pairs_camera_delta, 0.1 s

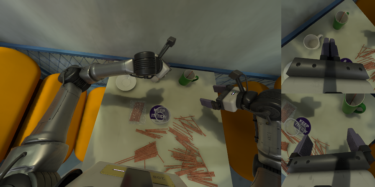R 327 9 440, -40 -14 91, 77 -59 25, 94. L 122 -131 459, 61 -18 77, 56 79 -26, 2. Camera 622, 0 -36 -93

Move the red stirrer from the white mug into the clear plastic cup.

R: position x=+0 y=+0 z=+0 | L: position x=+11 y=+52 z=-15 rotation rx=+0.0 ry=-1.1 rz=+5.5 grip=+2
